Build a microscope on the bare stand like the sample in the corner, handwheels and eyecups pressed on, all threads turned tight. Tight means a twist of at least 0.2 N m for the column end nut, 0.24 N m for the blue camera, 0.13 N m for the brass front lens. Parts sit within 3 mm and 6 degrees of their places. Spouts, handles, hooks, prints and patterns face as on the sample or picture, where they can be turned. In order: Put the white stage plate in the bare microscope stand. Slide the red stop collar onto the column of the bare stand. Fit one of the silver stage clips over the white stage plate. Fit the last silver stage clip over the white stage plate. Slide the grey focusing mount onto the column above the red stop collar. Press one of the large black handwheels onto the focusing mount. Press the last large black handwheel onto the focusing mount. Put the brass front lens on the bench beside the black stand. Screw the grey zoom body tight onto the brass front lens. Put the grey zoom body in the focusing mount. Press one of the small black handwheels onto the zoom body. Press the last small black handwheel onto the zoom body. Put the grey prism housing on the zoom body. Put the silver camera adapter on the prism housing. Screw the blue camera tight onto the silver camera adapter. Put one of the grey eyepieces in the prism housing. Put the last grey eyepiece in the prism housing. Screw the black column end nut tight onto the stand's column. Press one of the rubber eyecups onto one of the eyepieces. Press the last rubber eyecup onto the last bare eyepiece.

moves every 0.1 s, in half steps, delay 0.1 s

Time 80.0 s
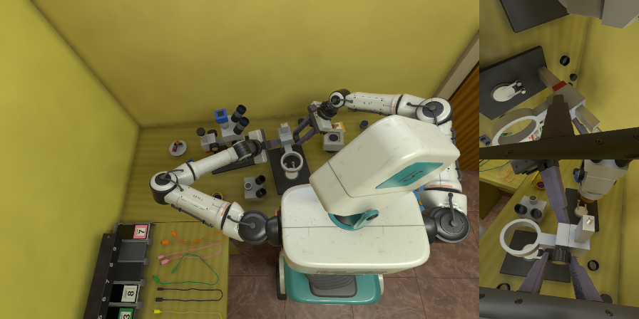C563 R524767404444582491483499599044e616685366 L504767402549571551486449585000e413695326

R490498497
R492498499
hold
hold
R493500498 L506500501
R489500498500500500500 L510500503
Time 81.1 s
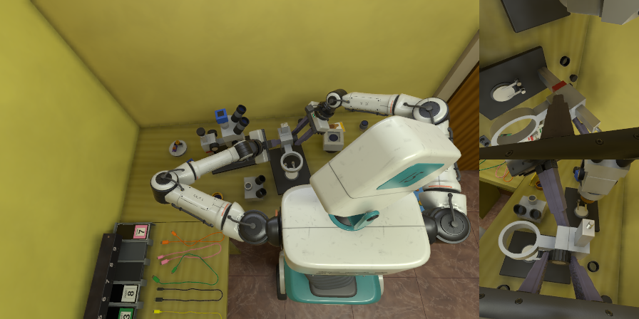C563 R522767404446583491483499599044e614685366 L504767402548572551485449585000e413695327

R474498495499500506500 L520500503
R470498493499500508500 L522500503
R467498492 L525500504
R464498492 L526500505
hold
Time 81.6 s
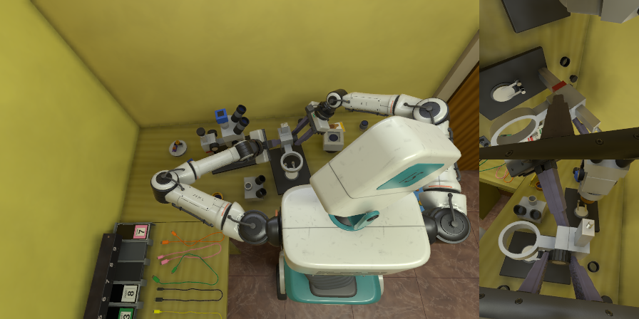C563 R522767404445583491483499599044e614685366 L504767402547572551485449585000e414695327

hold
R482498496501500504500 L514500502500502497500
R497500500500500500500 L503500500500500500500
R503500500 L497500500
R506500501 L494500499
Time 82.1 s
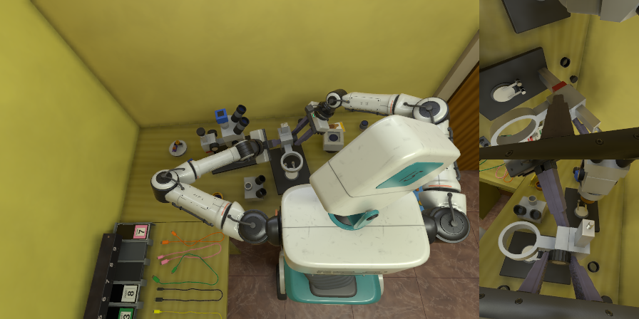C563 R522767404445583491483499599044e614685366 L504767402546573551485449585000e414695327

hold
hold
hold
R503500500500500497514
R500500500
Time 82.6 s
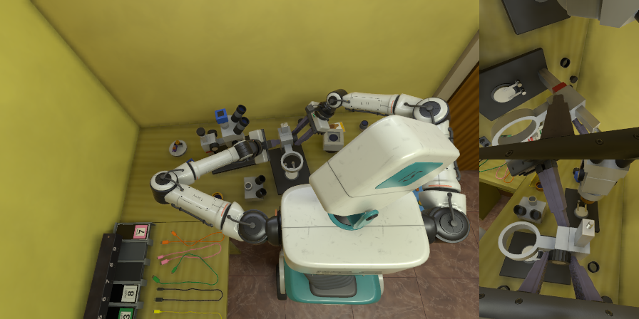C563 R522767404445583491483499599044e614685366 L503767402546572551485449585000e413695326

hold
R500500500500500500500
hold
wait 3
R520480503 L474492495497498500500
R545464504 L444486489493494498500e479490448
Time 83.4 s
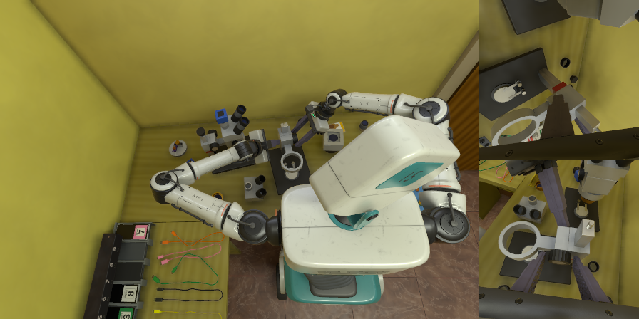C563 R522767404446583491483499599058e616684366 L503767402546572551485450585000e412694324

R573464491501500494500 L416496478482482493500e473498428
R595480474500500487500 L400514470472468489524e477510420
R610504460502500483500e567452465 L392530466466458488500e481514424
R615522450504498479500 L391536467463454487500
R616530441502498476500e566472461 L389536471462452489500
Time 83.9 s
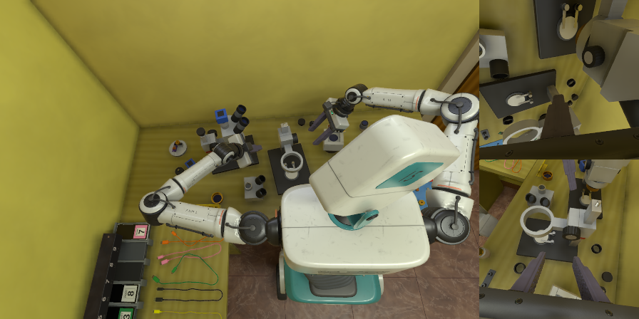C563 R547762398454588494484499599058e633672358 L477770394540580545458472586017e406697304

R615532440502500476500e576502461 L386536475463450490500
R613536441502500476500e577518460 L384534484465448493500
R613538441502500476500e579532456 L380534490468448494500
R613538441502500476500e574536452 L374530499470448497500
R613536441502500476500e574542445 L371524504471446501500
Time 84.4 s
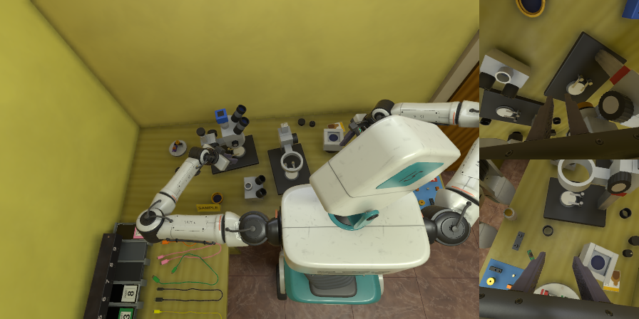C563 R578771382474596497484499599058e655676345 L445779389529590534420503560024e406698297

R611536442502498476500e569546441 L369516508475446504500
R610536443502500476500e559540439 L367512509479448506500
R599532449502500479500e551538437 L368512511482450506500
R585526457501500482500e538532447 L367512512484452509500
R566518468501500484500e529528456 L368510511486454511500
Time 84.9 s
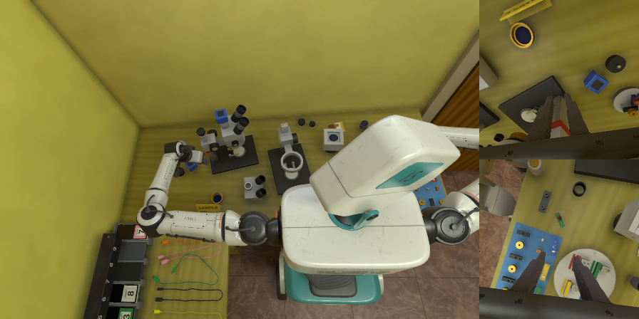C563 R606780367493600499483499599058e671687328 L409783391512596524401509513024e406697305

R546514475502500489500e519524466 L372512508488456511500
R525510486500500493500 L385522506491462512500
R508502497 L406526505494470509500
L442536503498482507500
L474540502499492506500
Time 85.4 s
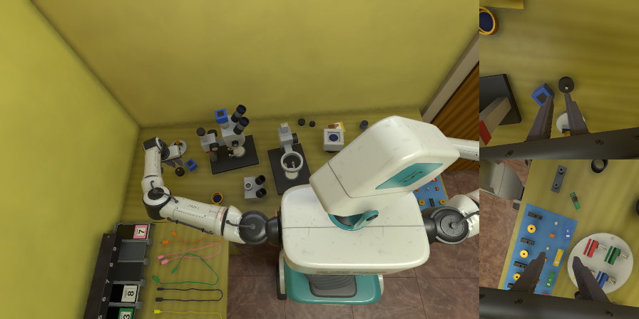C563 R615783362500600500483500599058e674691323 L379789393498599517403502478024e410697317

L491526502
hold
hold
hold
L503516500
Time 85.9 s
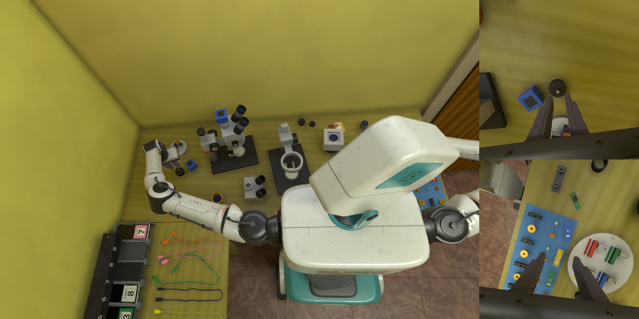C563 R615783362500600500483500599058e674690323 L377793393496599517403500476024e410698319

L504532499
L503538500
L503536500
L502530499
L500522500
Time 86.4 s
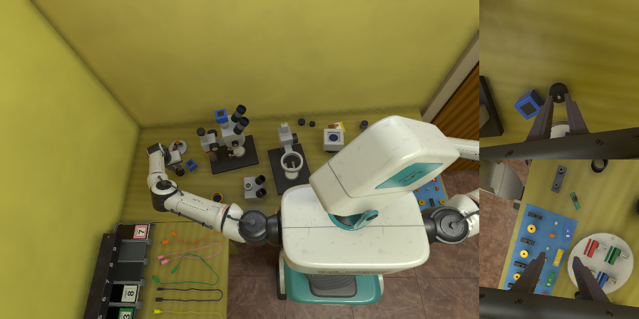C563 R615783362500600500483500599058e674690323 L378801393496599517403500476024e412701322

hold
hold
hold
L499500498501500502476
hold
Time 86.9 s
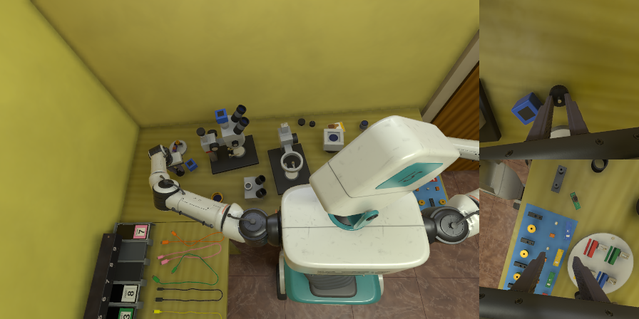C563 R615783362500600500483500599058e674690323 L378803393496598517403500476024e412702322

L500500500
hold
hold
hold
L500498500
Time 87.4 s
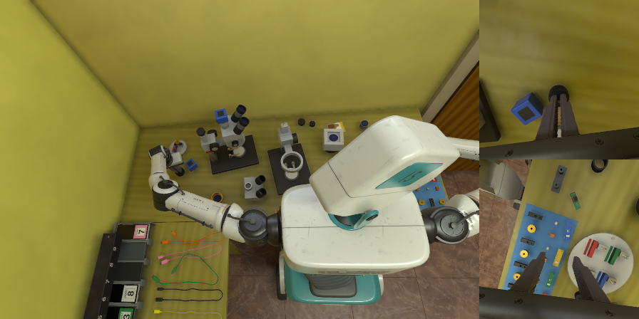C563 R615783362500600500483500599058e674690323 L378803393495598517403500476007e412702322

L500494500
L500484500
L500474500
L500468500
L500466500
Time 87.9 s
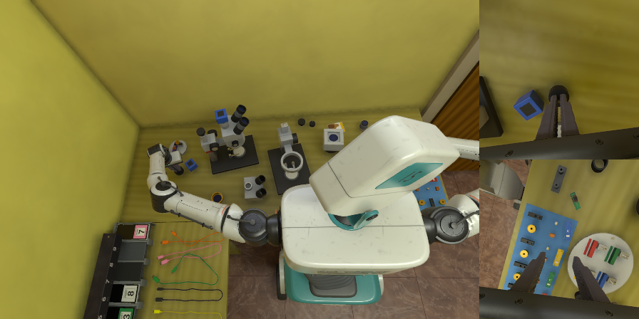C563 R615783362500600500483500599058e674690323 L378798393495598517403500476007e411700320

L500472500
L500486500499500498500
L500498500
hold
hold
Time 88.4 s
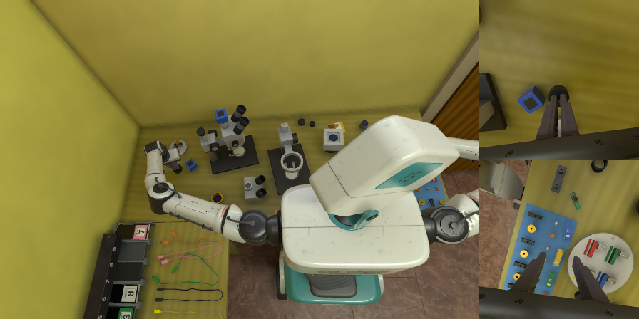C563 R615783362500600500483500599058e674690323 L378795393496598517403500476007e410699319

L518482484498506501500
L538464467498514501500
L560452450498522501500
L581452442494528499500
L597456443493532500500
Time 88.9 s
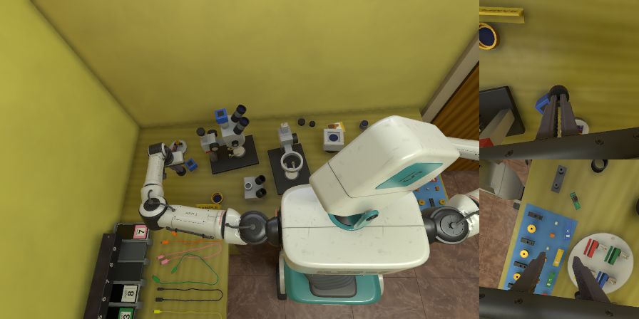C563 R615783362500600500483500599058e674690323 L390785383497599516400498491007e406698302

L608466444493534500500
L618476447493536498500
L623486451493538498500
L625494457492538499500
L626496461490538497500
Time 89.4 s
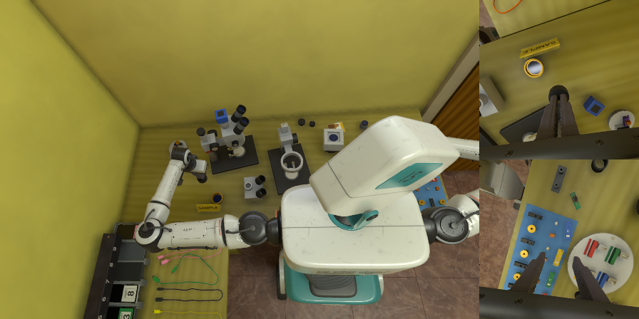C563 R615783362500600500483500599058e674690323 L422779370500599511403497525007e406700290

L628496467492538496500
L630494470492538496500
L631494475492538496500
L630494478495538496500
Re499500498 L629496479496538495500e512478586
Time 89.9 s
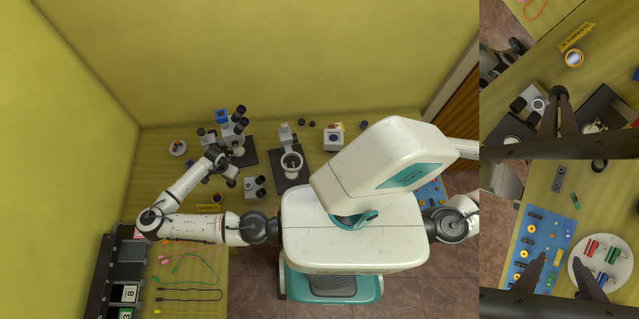C563 R615783362500600500483500599058e674690323 L457777362504600504418501558007e406697303

L630498480495538494500
L629500486495536494500
L629504486498536494500
L632504489501536494500
L633504491501536494500e578490621
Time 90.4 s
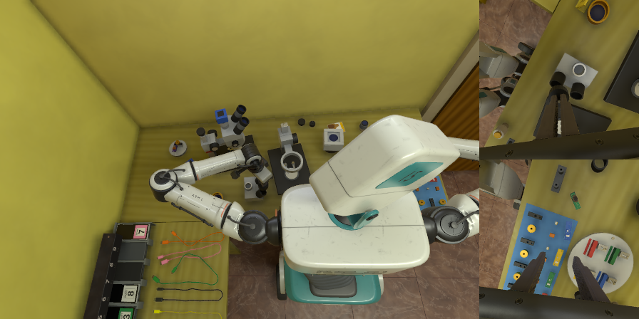C563 R615783362500600500483500599058e674690323 L492778358508600500443505582007e418692334

L631506495502534493500e591492612
L630508503504534492500e598498599
L628512517504534492500e610508588
L623518535505534494500e607514573
L613524558505534494500e596518556
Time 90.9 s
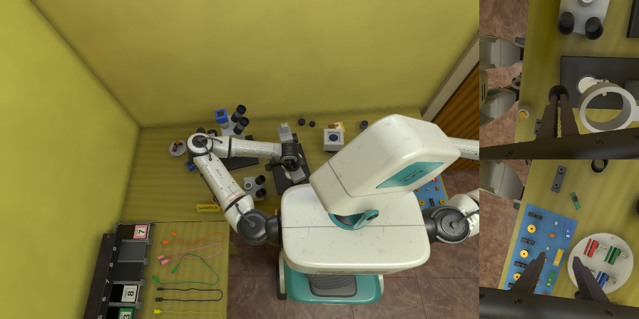C563 R615783362500600500483500599058e674690323 L527781361513599499473504596007e446692361

Re504506495 L600530578505532494500
L585538591507528492500
L569548593505526494500
L551552585506520495500
L535560564505514496500
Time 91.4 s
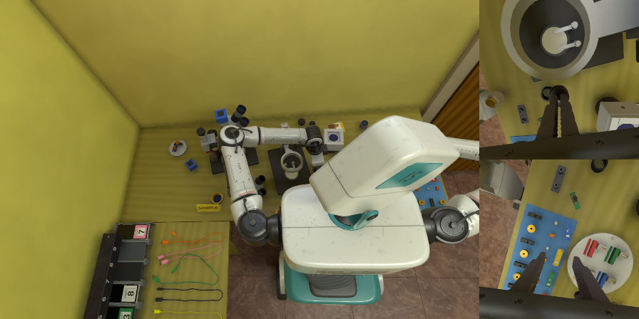C563 R615783363500600500483500599058e674691323 L549792382517599499499501600007e467702368

L516558538e532530503
L503548518
L498528507
hold
L498502501
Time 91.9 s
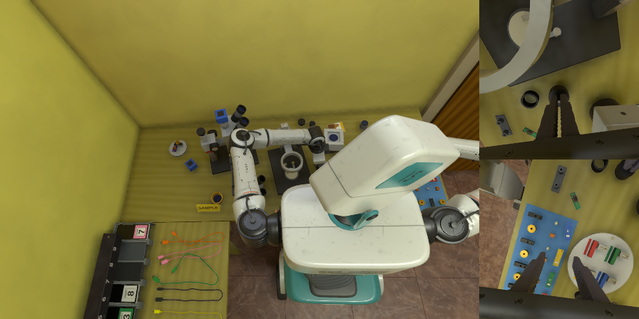C563 R615783362500600500483500599058e674691323 L551802387518598500502500600007e471708369

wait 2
L498502501
L498506501
L498508501
L500506500
L501506502
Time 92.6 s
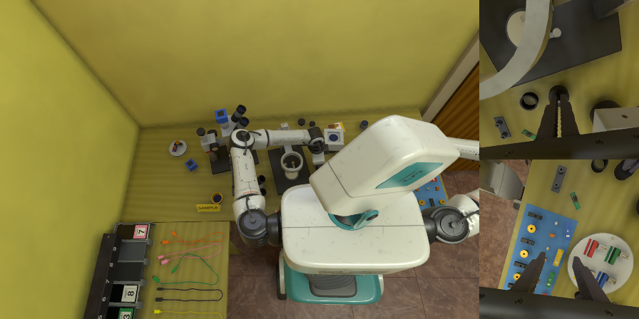C563 R615783362500600500483500599058e674691323 L551803387518598500502500600007e471708368

L501506502
hold
hold
L500500500
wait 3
L500500500500500500514
hold
hold
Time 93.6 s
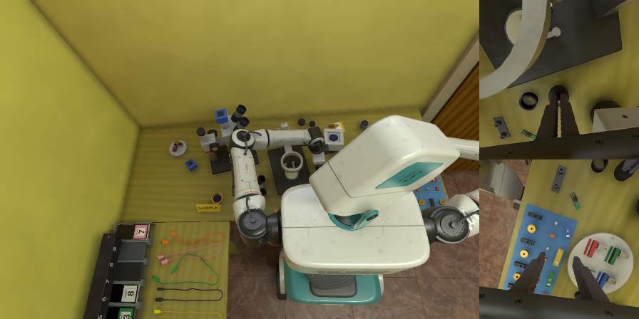C563 R615783362500600500483500599058e674691323 L551803387518598500502500600015e472709368

hold
hold
hold
L493476498
L483450490501500502500
L469440461500498507500
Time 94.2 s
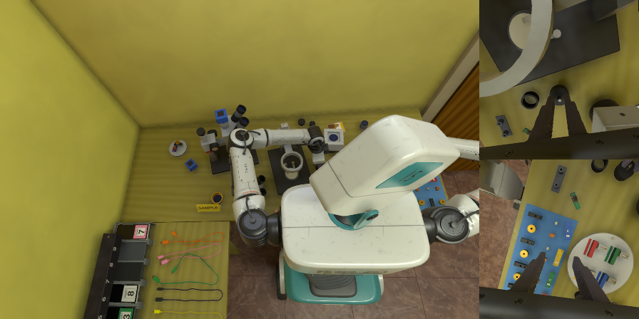C563 R615783362500600500483500599058e674691323 L549798386518598500502499600021e469705368

R496500501500498500467 L456444428500498513500
R476504508500496500500 L448456407502498516500
R450508520500492500500 L441466397503496518500
R424510532500488500500 L421474407502496516500
R406512538500486500500 L399476425500496513500e433466477
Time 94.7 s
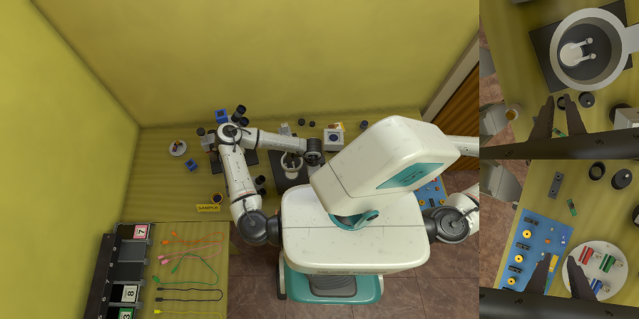C563 R605784366500600500477500597025e667690335 L534786363504600503499497600021e460694366

R394514539500484500500 L385476449499496508500e411466461
R388516541500484500500 L377476472499496506500e394472442
R387516542501484502500e400510580 L378474504499498506500e388478426
R388512544501482502500 L383470530496500505500e396480418
R389508542501482502500 L388464544495502504500e410482412
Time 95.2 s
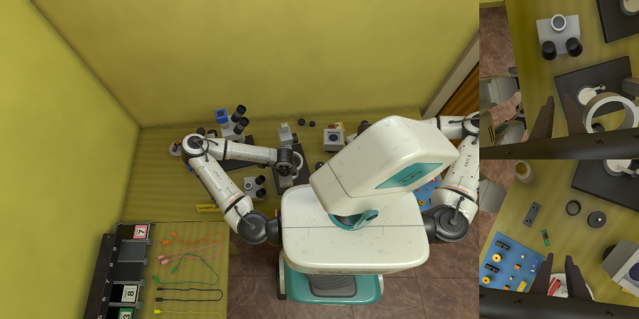C563 R574788378501600499462501593025e640692359 L502779359500600503497497600021e431686349

R391506541501484502500 L393458544
R403502537501486502500 L405454530496504501500
R423502530501488502500 L420456513497506500500
R453516520502492503500 L438464501498506501500
R479528508 L456474498498504501500
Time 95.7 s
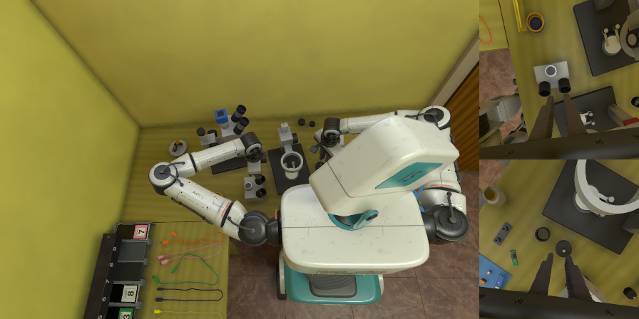C563 R551791386500600499451501587025e618697366 L478767365501600501501499600021e414686327

R495522504 L476486501
hold
R502502499
hold
hold
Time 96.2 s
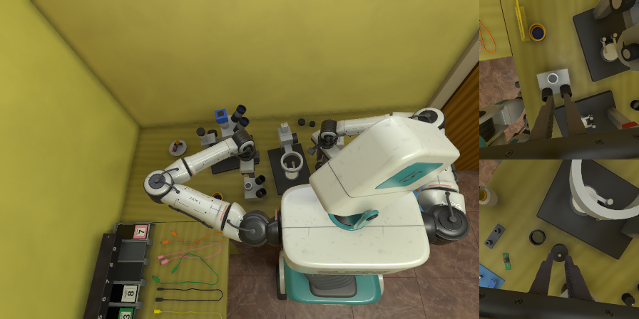C563 R550794387499600500451500587025e618698367 L475766365500600500502500600021e413687324

hold
R500516503500500497500
R501530504
R500538503
R500536503
R500528500
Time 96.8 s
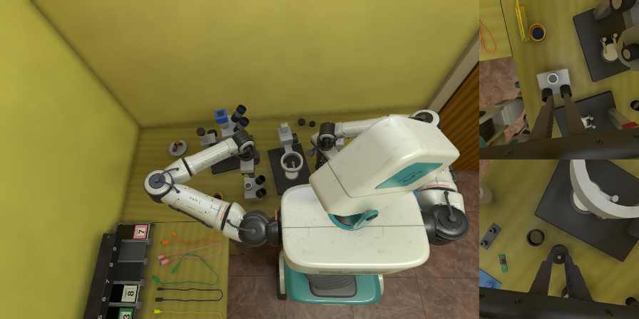C563 R550800387501600500451500587025e615703367 L475766365500600500502500600021e413687324

R500520500
R500512500
hold
hold
R500498500500500500476
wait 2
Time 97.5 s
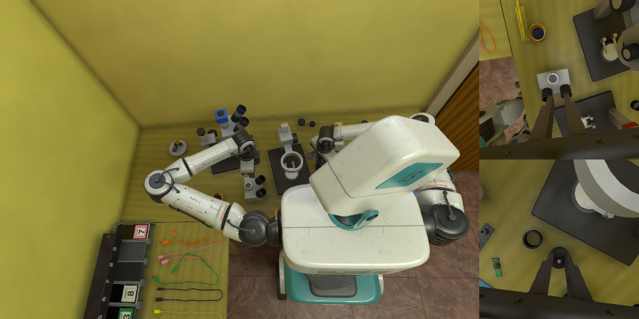C563 R550804387501600500451500587025e615704367 L475766365500600500502500600021e413687324

hold
hold
hold
hold
R500496500
R500488500
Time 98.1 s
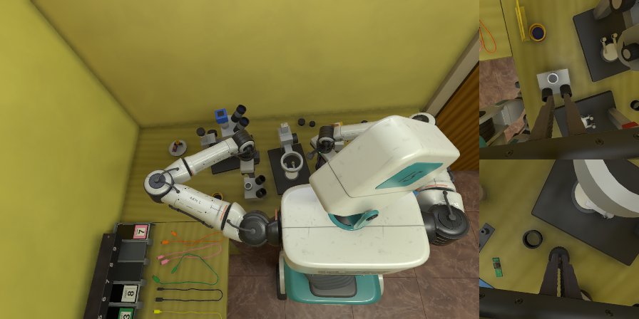C563 R551803387501600500451500587006e615704367 L475766365500600500502500600021e413687324

R500478500
R500472500
R500468500
R500468500
R500480500
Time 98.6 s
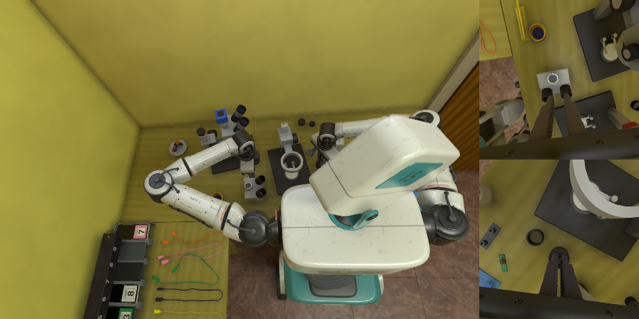C563 R550796387501600500451500587006e617700367 L475766365500600500502500600021e413687324

hold
hold
R500500500
R499496498500500503500 L503498500499500498540
R495482496497506512500 L515488504497496490540
R488464494492512523500 L528478507496490478540
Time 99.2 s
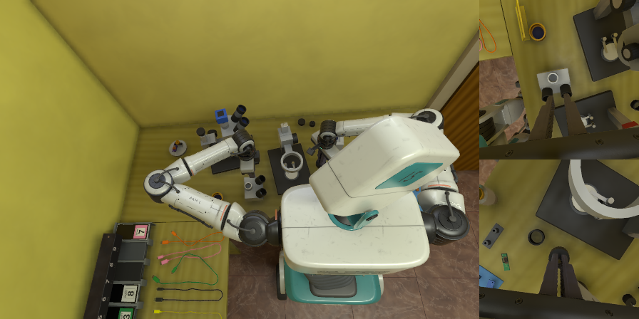C563 R550793387497600499453499588006e619699366 L476765366503600499501501600021e413687324

R481444492486518535500 L542466509492484469540
R478430487481524542500e575498477 L551456512490482460540
R475420486477528547500e576506471 L558450514487480455530
R475416486473528548500e577512465 L561446515484480452500
R475418486469526548500 L564444515481480452500
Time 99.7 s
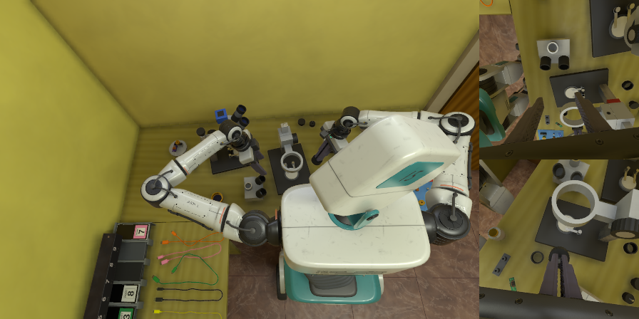C563 R544774384458590487475502597006e639700359 L490752369541591492486514598066e411688320

R469418485467526547500 L561442515480480453500
R461424481463524545500 L561442515478482454500e502504506
R453430477459522543500 L560446513478484454500e502500506
R455432476457520539500 L554452512480486460500e503504508
R458430474456516538500 L547462510483490468500
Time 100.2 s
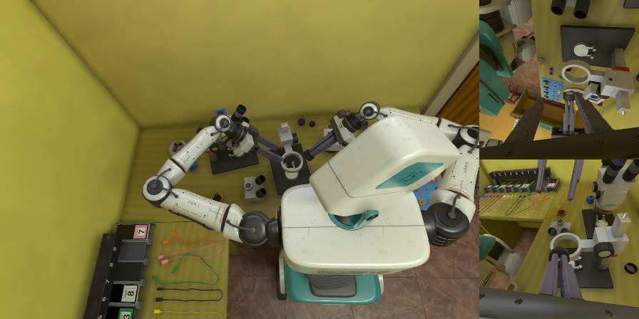C563 R533753378422557474491530595006e648710353 L506737373576564486482541590066e411690321

R465434476461512534500 L542480503488494477500
R468440481466510528500 L536496501492496486500
R475454486471506521500 L522500499
R480468490479504516500
R489482496490502510500
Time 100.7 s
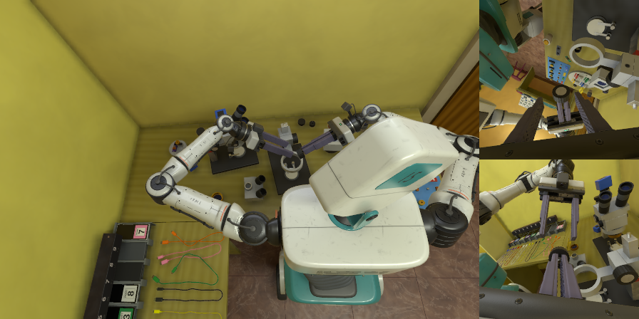C563 R526739374409528468488555583006e648718351 L514735373583554485484548586066e413691324

hold
hold
hold
L513510498
L526518495
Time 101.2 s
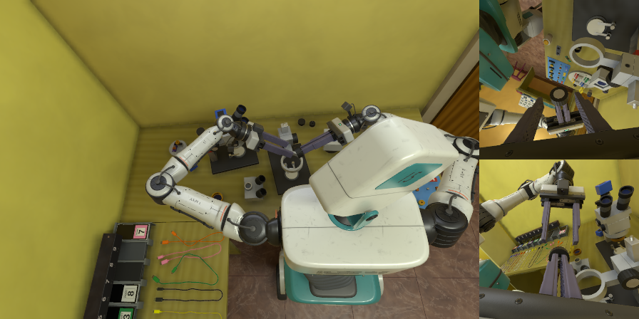C563 R525738374409526468487555582006e647719351 L515735373583554485484548586066e413691325

L532522493
L532522493
L524516495
L515510496
L509504498
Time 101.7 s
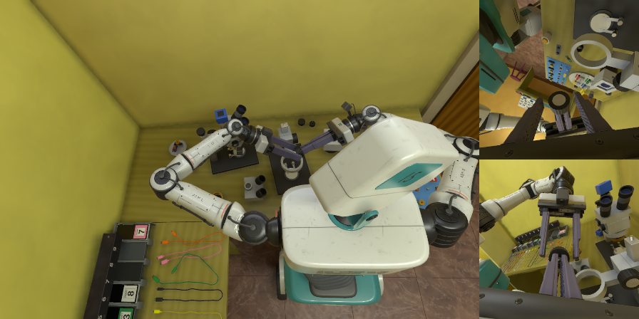C563 R525738374409526468487555582006e647719351 L522740372583554485484548586066e415692328

hold
hold
L498500501501500502460
L498500501501500502460
L500500500500500500460
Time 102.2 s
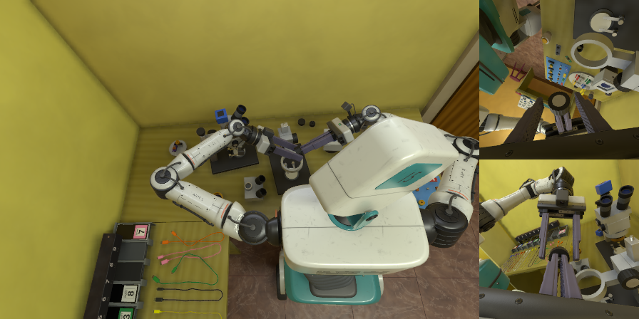C563 R525738374409526468487555582006e647719351 L522740372583554485484548586061e415692329

L500500500500500500460
L500500500500500500460
L500500500500500500490
L500500500500500500490
L500500500500500500490
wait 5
R500500500500500500516
hold
hold
hold
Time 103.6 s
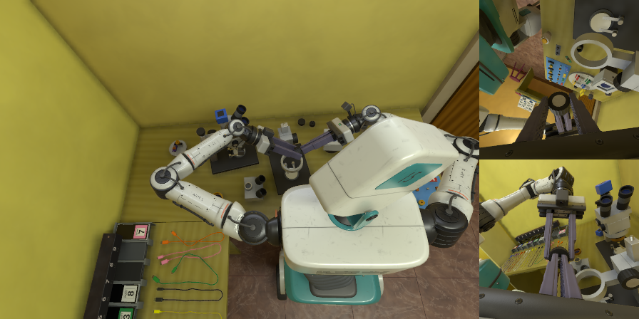C563 R525738374409526468487555582017e647719351 L522740372583554485484548586044e415692329

hold
hold
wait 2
R522496509 L481510502506500501500
R541498522505500496500 L462520506514500505500
R535522544519498486500 L456532521527498510500
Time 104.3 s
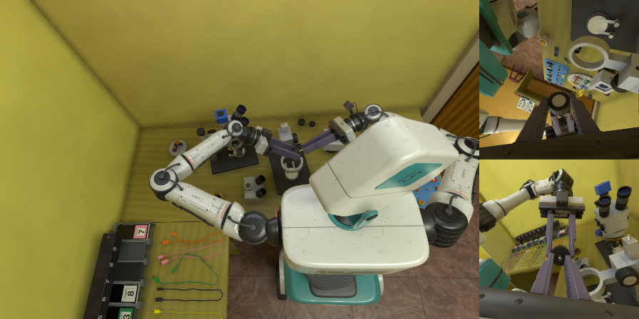C563 R530738376409527469488554583022e649718350 L518743372582556488483543589044e413693326

R515550561534494475478e476460528 L457540537539498516500
R503566570542492469500e460458537 L456546545546500521500
R501572572545490464500 L453548547550500523500
R506572568543488463500 L452546546550500523500
R509564566541488465500 L448544544548500524500
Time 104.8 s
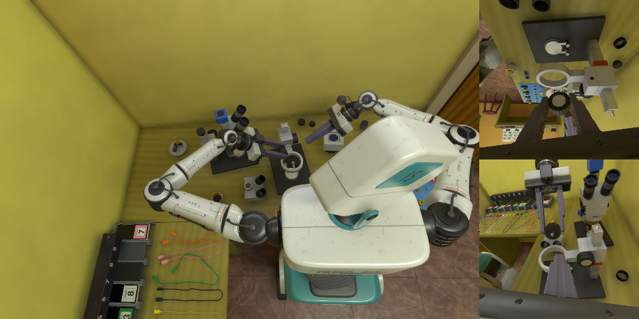C563 R532755394424562478491523597000e639709358 L506755384570570516479499598044e410694318

R505558554536488468500 L452544546545500527500
R499548543530490473500 L459542548543498528500
R494538532522492479500 L471536549538498524500
R491528522516494485500 L485526546533498521500
R494514509508496491500 L496520538525498516500
